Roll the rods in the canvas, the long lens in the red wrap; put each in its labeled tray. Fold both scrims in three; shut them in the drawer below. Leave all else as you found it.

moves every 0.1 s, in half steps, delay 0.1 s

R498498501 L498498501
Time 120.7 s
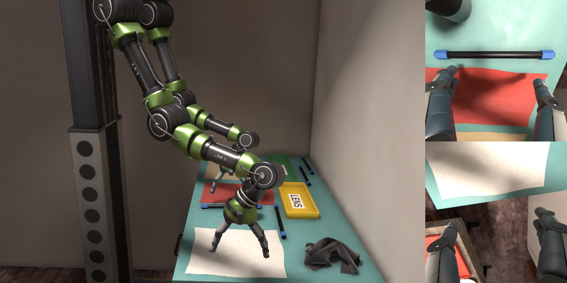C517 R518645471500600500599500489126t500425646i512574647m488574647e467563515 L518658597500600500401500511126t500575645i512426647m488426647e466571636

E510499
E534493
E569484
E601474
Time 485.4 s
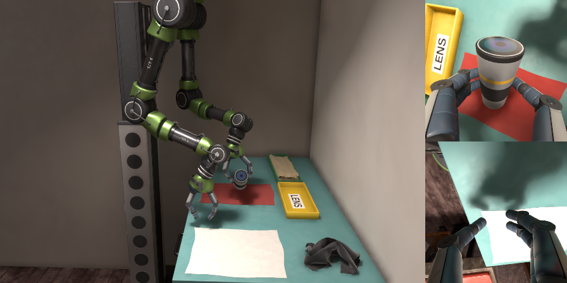C517 R491661551504598482600495495033t500474646i512525646m488524647e432567583 L529647608525594478403523489049t500533644i512467646m488468646e473575684

L486508550541504500500
L485510546541504500500
L486510544541504502500
L488512539539504502500
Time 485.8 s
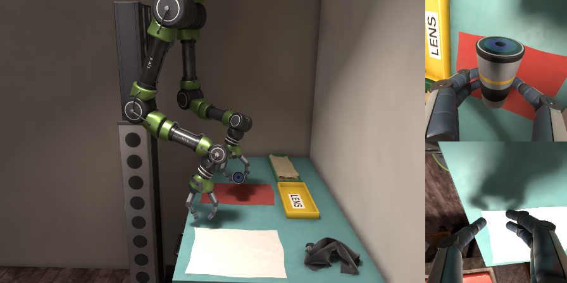C517 R491661551504598482600495495033t500474646i512525646m488524647e432567583 L526649617525597500403525497049t500534644i512467646m488468646e475575682

L490514533539504502500
L489516529535502503500
L490516522529502504500
L492522520522500508500
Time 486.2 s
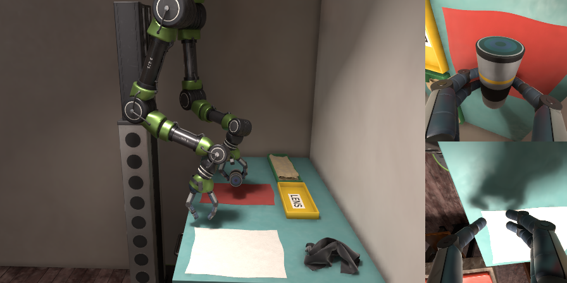C517 R491661551504598482600495495033t500474646i512525646m488524647e432567583 L525652623524595520403524504049t500533644i512467646m488468646e478575677

L493528516516500509500
L495534515513498512500
L494536511510498510500
L496532509508498509500
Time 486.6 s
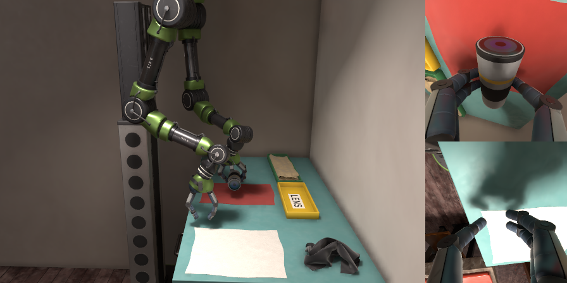C517 R491661551504598482600495495033t500474646i512525646m488524647e432567583 L524657626519594530402518506049t500533644i512467646m488468646e482574673

L497524505506498507500
hold
L498504500
hold
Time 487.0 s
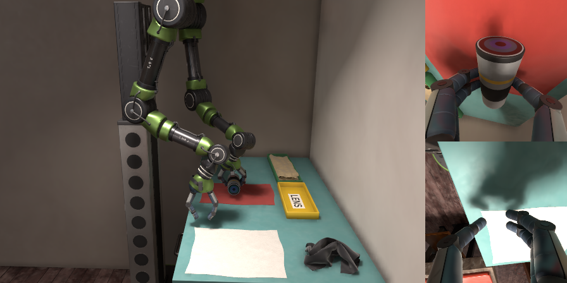C517 R491661551504598482600495495033t500474646i512525646m488524647e432567583 L524661627515593533401514506049t500533644i512467646m488468646e484574670

hold
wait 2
L498498500
L498502500502502500500
L498504500
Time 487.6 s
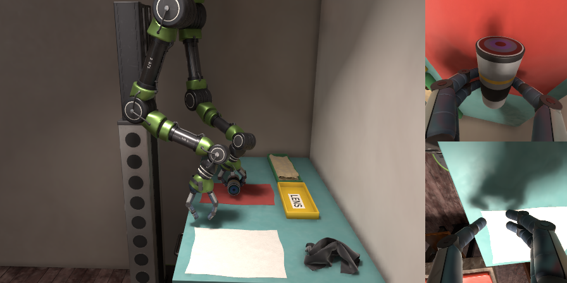C517 R491661551504598482600495495033t500474646i512525646m488524647e432567583 L523662627515593533401514506049t500533644i512467646m488468646e484574670

L500506500
L500506500500500500500
L500506500
L500506500
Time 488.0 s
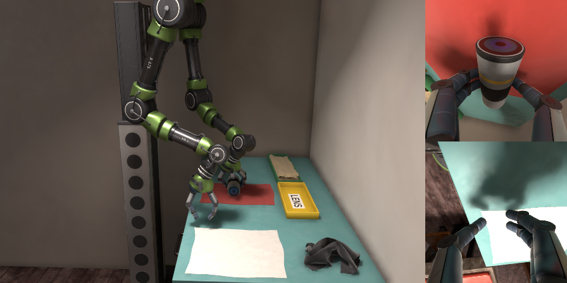C517 R491661551504598482600495495033t500474646i512525646m488524647e432567583 L524663627515593534401514506049t500533644i512467646m488468646e485574669

L500508500
L498508500
L498506500
L500506500
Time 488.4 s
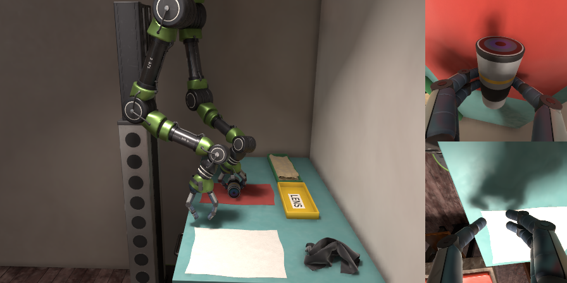C517 R491661551504598482600495495033t500474646i512525646m488524647e432567583 L524665626515593534401514506049t500533644i512467646m488468646e485574668

L498496500
Lt500477494i500520494
hold
hold
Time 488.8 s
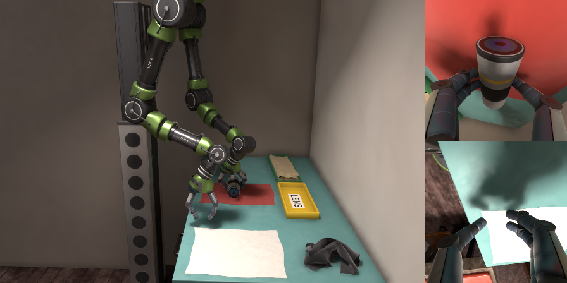C517 R491661551504598482600495495033t500474646i512525646m488524647e432567583 L524664626515593534401514506049t500534645i512467646m488468646e485574669

hold
hold
L500500500
hold
L500502500
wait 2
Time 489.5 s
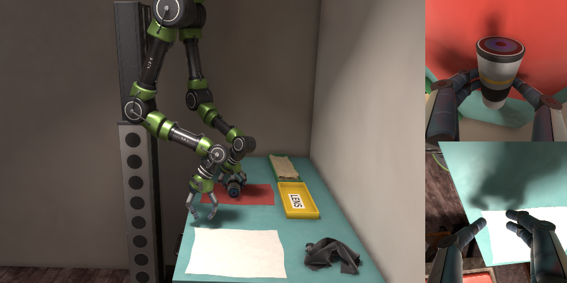C517 R491661551504598482600495495033t500474646i512525646m488524647e432567583 L524664626515593534401514506049t500534645i512468646m488468646e485573668

hold
hold
L500498500
hold
hold
L498498500
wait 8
Lt500481496i500516496m500516496
Lt500493499i500506499m500506499
Lt500501500i500499500m500499500
Lt500502500i500498500m500498500
Lt500503500i500497500m500497500
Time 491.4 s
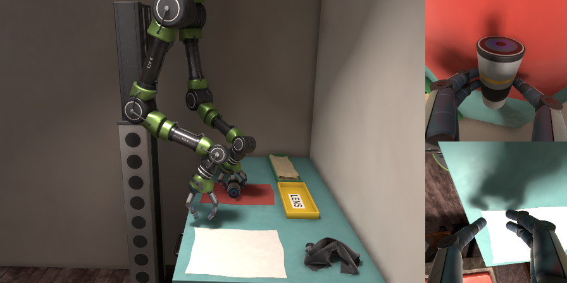C517 R491661551504598482600495495033t500474646i512525646m488524647e432567583 L524664626515593534401514506053t500536645i512466646m488466646e485574668

Lt500503500i500496500m500496500
Lt500511500i500489500m500488500
Lt500509500
Lm500492500
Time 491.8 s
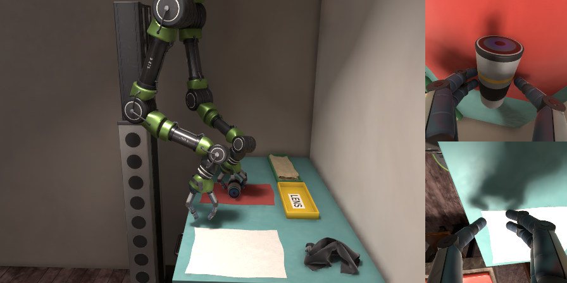C517 R491661551504598482600495495033t500474646i512525646m488524647e432567583 L524664626515593534401514506070t500544645i512457646m488457646e485574668

Li500497500m500497500
hold
hold
Lt500501501
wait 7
R499498504 L500494502t500493500i500508500m500508500
R498496509502500500500 L501488504498500498500t500489500i500512500m500512500
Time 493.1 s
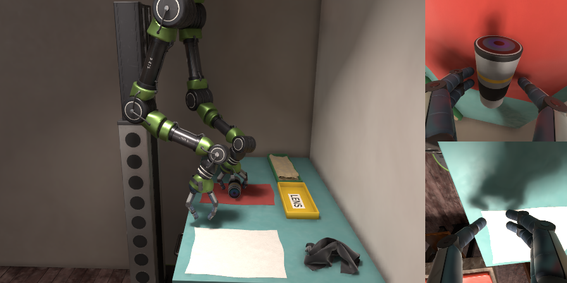C517 R491661551504598482600495495033t500474646i512525646m488524647e432567583 L524664626515593534401514506073t500546646i512456646m488455646e485574668

R497492517504500499500 L501472504495502495500t500489500i500512500m500512500
R497490525 L501458504493502493500t500488500i500512500m500512500
R497488533506500499500 L501452504492502491500t500488500i500511500m500511500
R496490540506500501500 L499456504490500492500t500494498i500505499m500505499
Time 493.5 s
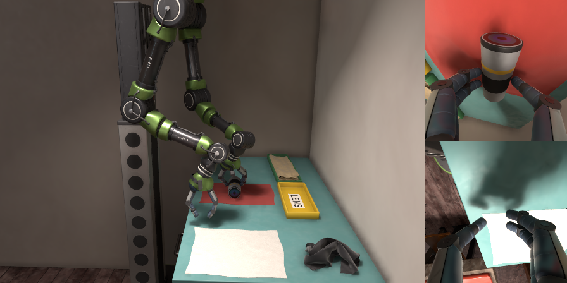C517 R491659554505599484600495495033t500474646i512525646m488524647e430566581 L524658626518594530402517507044t500531646i512470647m488470647e482574673

R497494547508500500500 L496468509488502492500t500497500i500502500m500502500
R499496553508500500500 L491476516487502495500t500494499i500503500m500504500
R500498561508500498500 L480484535483504497500t500486497i500510498m500510498
R500498571508500498500 L468488553482504500500t500498500i500502500m500502500
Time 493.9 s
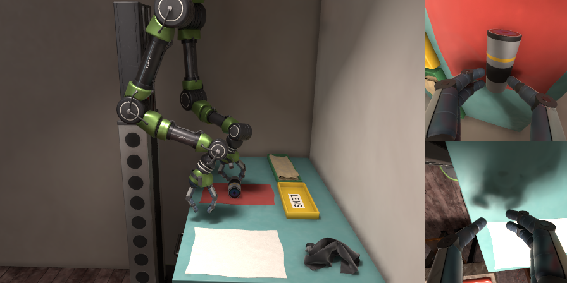C517 R491658563504599488600495495033t500474646i512525646m488524647e428565575 L523654629522595522402521506030t500523644i512476646m488476646e476575680

R502498581508500498500 L453492571480504502500t500503501
R502498589510500500500 L446494578478504502500
R503500593510500500500 L443498573480504504500
R505500593510500500500 L444506564485504507500
